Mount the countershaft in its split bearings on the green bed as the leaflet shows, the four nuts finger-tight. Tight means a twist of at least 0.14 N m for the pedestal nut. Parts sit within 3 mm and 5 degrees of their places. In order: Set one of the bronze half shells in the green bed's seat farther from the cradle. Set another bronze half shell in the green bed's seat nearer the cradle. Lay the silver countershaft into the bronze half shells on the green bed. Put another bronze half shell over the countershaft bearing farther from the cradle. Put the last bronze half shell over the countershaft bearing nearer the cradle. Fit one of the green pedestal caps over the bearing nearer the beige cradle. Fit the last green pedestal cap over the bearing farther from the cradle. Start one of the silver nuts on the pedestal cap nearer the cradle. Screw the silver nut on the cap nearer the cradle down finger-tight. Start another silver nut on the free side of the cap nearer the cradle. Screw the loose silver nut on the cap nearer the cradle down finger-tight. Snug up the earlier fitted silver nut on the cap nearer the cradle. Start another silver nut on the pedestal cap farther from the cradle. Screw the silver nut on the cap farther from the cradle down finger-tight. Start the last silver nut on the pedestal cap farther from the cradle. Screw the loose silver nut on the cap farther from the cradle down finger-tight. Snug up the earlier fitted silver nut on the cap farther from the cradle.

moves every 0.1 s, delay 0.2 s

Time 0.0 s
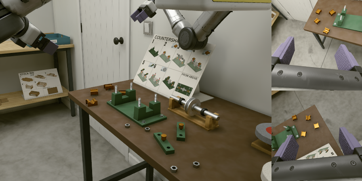C521 R501527571427564478472501596094e566543521 L427539454531551580574539446094e445512342

hold
R500498500 L500498500
R500492500e500492500 L500491500e500492500
R500483500e500483500 L500483500e500483500
R500475501e500476501 L500476500e500477500
R500472500e499475502 L500473500e499475500
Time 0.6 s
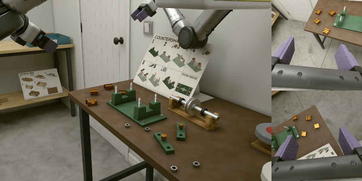C521 R501525571427564478472501596094e565542521 L427537454531551580574539446094e445511341

R500475500e499476501 L500475500e499476500
R500478500e500478500 L500477500e499477500
R500480500e500479500 L500479500e500479500
R500478500e500479500 L500478500e500479500
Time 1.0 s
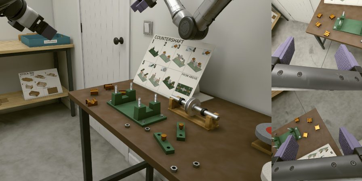C521 R501514571427564478472501596094e565532522 L427526454531551580574539446094e445500341

R500479500e500479500 L500479500e500479500
R500482500e501480499 L500482500e501480500
R500489500e502484497 L500489500e501485501
R500496500
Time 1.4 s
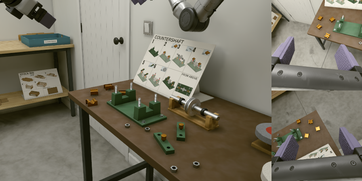C521 R501505571427564478472501596094e565523522 L427517454531551580574539446094e445492341

hold
hold
hold
hold
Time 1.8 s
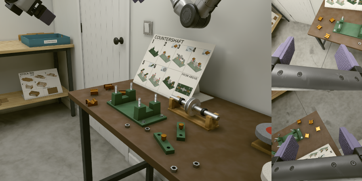C521 R501504571427564478472501596094e566520521 L427516454531551580574539446094e445488342

L510507503498508500500
L521515506496516499500
L529521508495523499500
L533523508494526499500
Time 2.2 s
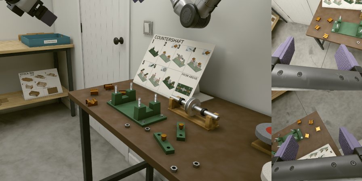C521 R501504571427564478472501596094e566520521 L430518454537553577570538440094e444488342

L535524508494527500500
L534524508494527501500
L534525507494527502500
L533524507494527502500
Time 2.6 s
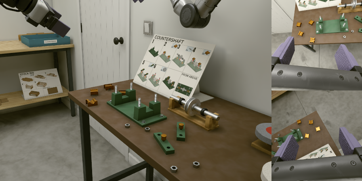C521 R501504571427564478472501596094e566520521 L443527458561558554544532416094e437491353

L532524507494527503500
L532524507494528503500
L531524507495528504500
L531524507496527504500
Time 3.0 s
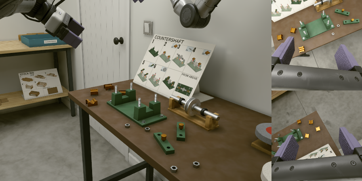C521 R501504571427564478472501596094e566520521 L457537461574563522507525403094e435501368

L530524507496527505500
L529524508496527505500
L528524508497527506500
L528524508498527506500e508512543
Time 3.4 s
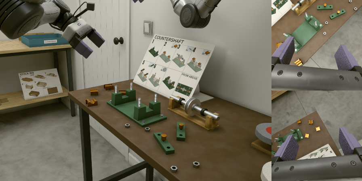C521 R501504571427564478472501596094e566520521 L470548464572568488467518407094e437510386

L528524508498527506500e503504545
L527523509499527506500e501498548
L527523509500527507500e502495549
L527524509500527506500e505494550
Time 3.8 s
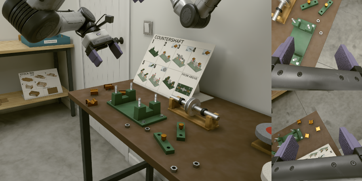C521 R501504571427564478472501596094e566520521 L481558468556573460433511426094e439515404

L526524509501527506500e510496549
L525522510501526506500e515496547
L522519509502523505500e516496542
L518516508502519504500e515498532
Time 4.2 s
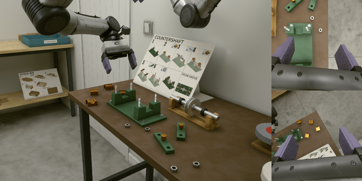C521 R501504571427564478472501596094e566520521 L492568472530577443409504458094e441513425

L509509504501511502500
L504503501
hold
hold
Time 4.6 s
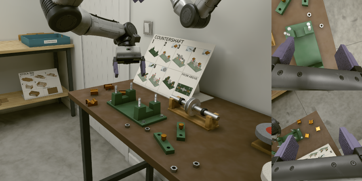C521 R501504571427564478472501596094e566520521 L498573474513579439402500479094e447513438

L501500500 B501500500
B508500500
B520500500
B536500500
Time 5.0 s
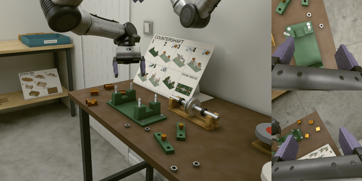C521 R501504572427564478472501596094e566520521 L498573474513579440402500479094e447513438

B549500500
B558500500
B562500499
B562500499
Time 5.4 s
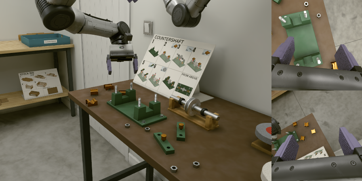C521 R492504584427564478472501596094e558520532 L489573487513579440402500479094e440513449

B558500500
B550500500
B539501500
B525501500
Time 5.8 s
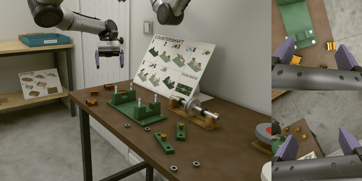C521 R477504605427564478472501596094e543520552 L474573508513579440402500479094e425513469

hold
hold
hold
hold
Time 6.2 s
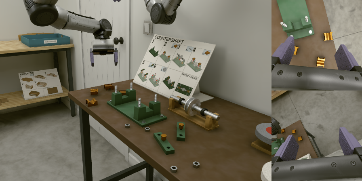C521 R472504612427564478472501596094e536520562 L468573515513579440402500479094e418513479

hold
hold
L499502501501500500460
L493512508505500501460
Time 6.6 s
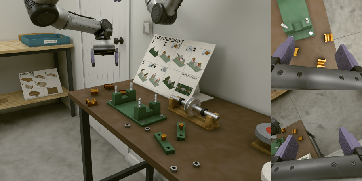C521 R472504611427564478472501596094e536520561 L469573514513579440402500479094e418513478

L486524515509500502460
L481534522513500503500
L478538526516500503463
L476540527518500503500
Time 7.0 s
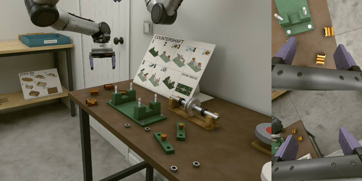C521 R472504611427564478472501596094e536520561 L465580518512584446402500479082e418513478

L475539527518500504500
L478534524516500504500
L483527520513500503500
L490516512
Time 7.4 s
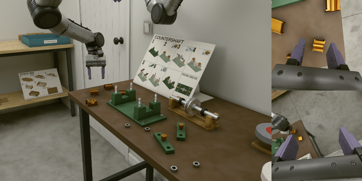C521 R472504611427564478472501596094e536520561 L455596529507594467402500479050e420515478

L496505505503500500500
hold
hold
hold
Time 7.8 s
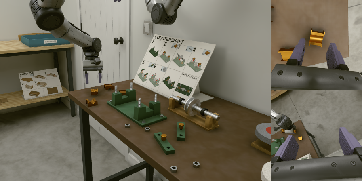C521 R472504612427564478472501596094e536520561 L452601533505597476402500479050e422516479

hold
L501500500
hold
hold
hold
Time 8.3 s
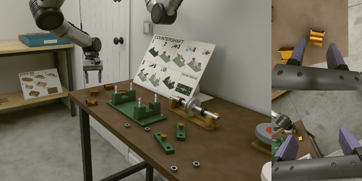C521 R472504611427564478472501596094e536520561 L452601533505597476402500479050e422516478

L500513498
L500526497
L501529496e515508505
L501523497
L499512499
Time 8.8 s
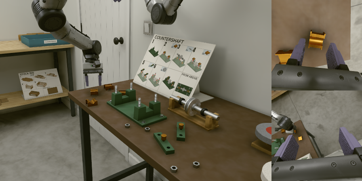C521 R472504611427564478472501596094e536520561 L452606533505597476402500479050e425518479

L500505499
hold
L500500500500500501460
L500500500500500501460
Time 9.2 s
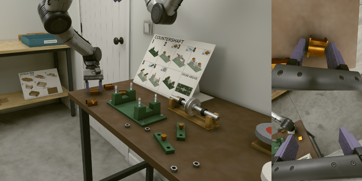C521 R472504611427564478472501596094e536520561 L452613532505597476402500479050e428520480

L500500500500500500460
hold
hold
hold
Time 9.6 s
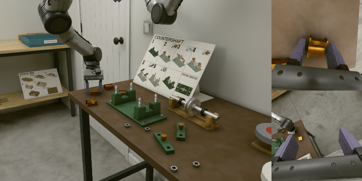C521 R472504611427564478472501596094e536520561 L452613532505597476402500479050e429520480

hold
L500500500500500500460
L500500500500500500462
hold
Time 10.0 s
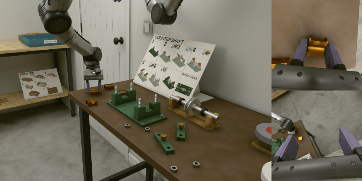C521 R472504611427564478472501596094e536520561 L452613532505597476402500479037e429520480

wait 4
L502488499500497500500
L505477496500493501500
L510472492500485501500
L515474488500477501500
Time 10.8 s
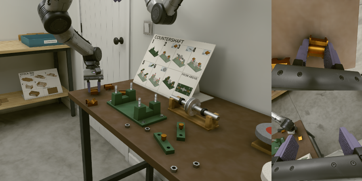C521 R472504612427564478472501596094e536520561 L452611532505597476402500478036e428520480

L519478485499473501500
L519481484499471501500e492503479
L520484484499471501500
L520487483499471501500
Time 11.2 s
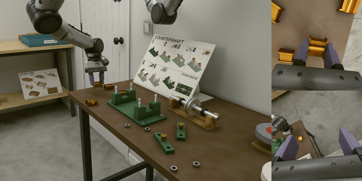C521 R472504611427564478472501596094e536520561 L458600527510597478413498451036e422519471

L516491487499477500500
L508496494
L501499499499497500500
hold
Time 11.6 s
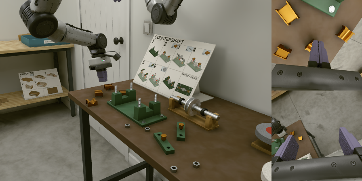C521 R472504611427564478472501596094e536520561 L466595521517597482438496422000e420521463

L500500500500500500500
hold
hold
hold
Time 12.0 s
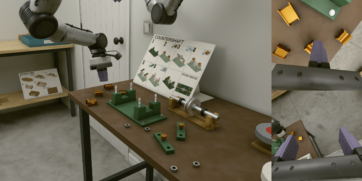C521 R472504611427564478472501596094e536520561 L466595521517597482440496420000e421522462

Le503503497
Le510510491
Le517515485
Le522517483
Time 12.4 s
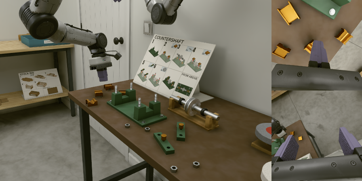C521 R472504612427564478472501596094e536520561 L466594521517597482440496420000e421522462

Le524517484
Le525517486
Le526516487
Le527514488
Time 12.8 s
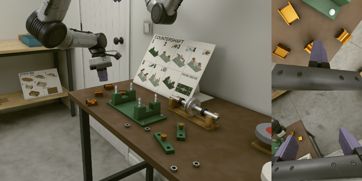C521 R472504611427564478472501596094e536519561 L466594521517597482440496420000e429528455

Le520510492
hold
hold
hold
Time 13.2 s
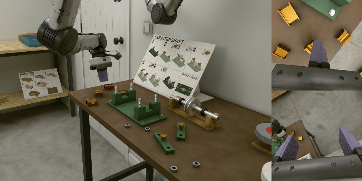C521 R472504611427564478472501596094e536520561 L466595521517597482440496420000e439534451

hold
L497503503500508500540
L493506507501516499540
L490507511501523499540
L489507512501526499540
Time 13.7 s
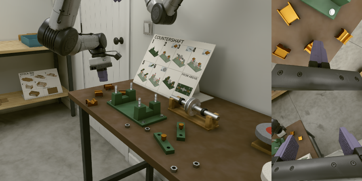C521 R472504611427564478472501596094e536520561 L466595521516597482437496422000e439534452

L489507513501527499540
L488507512501527498535
L489508510501524498500
L491509508500519499500
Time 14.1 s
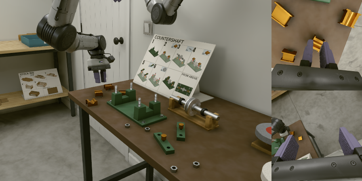C521 R472504612427564478472501596094e536520561 L461598526511597478414498449023e436531460

L496506505500511500500
L499502502
hold
hold
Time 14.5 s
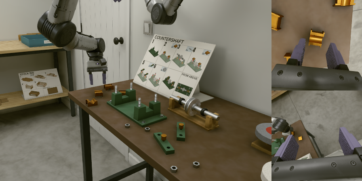C521 R472504612427564478472501596094e536520561 L458601529506597476403500474049e435529466

L501513499
L501525498
L502528497
L501522498
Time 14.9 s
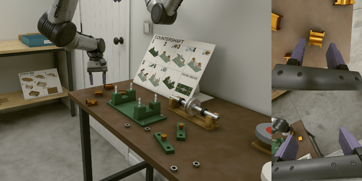C521 R472504612427564478472501596094e536520561 L457603529506597477403500475049e435529466

L500513499
hold
hold
L500500500500501500460
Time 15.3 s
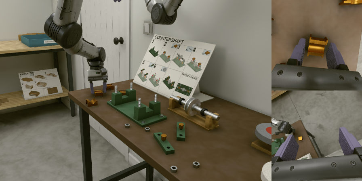C521 R472504611427564478472501596094e536520561 L458612528506597476403500475049e439531468

L500500500500501500460
L500500500500500500460
hold
L500500500500500500460
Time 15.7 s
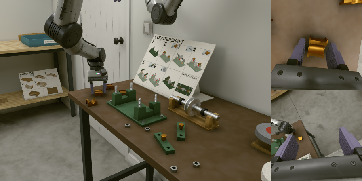C521 R472504611427564478472501596094e536520561 L458613528506597476403500475045e439531468

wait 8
L499500500
hold
hold
L501489499500497500500
L504479496500492500500
L508475492500485501500
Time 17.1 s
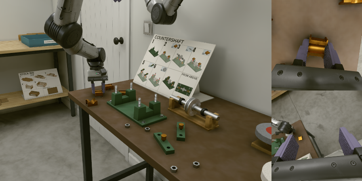C521 R472504611427564478472501596094e536520561 L458612528506597476403500475036e439531468

L513477489499478501500e496503479
L516480487499474501500
L516483487499472501500
L516487486499472501500
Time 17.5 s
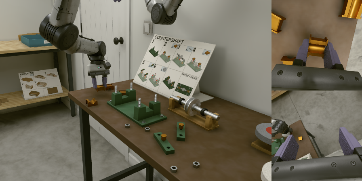C521 R472504611427564478472501596094e536520561 L461604525509597478410499456036e437532461

L517488486499472501500
L516489486499472501500
L516490487499471500500
L516492487498471500500
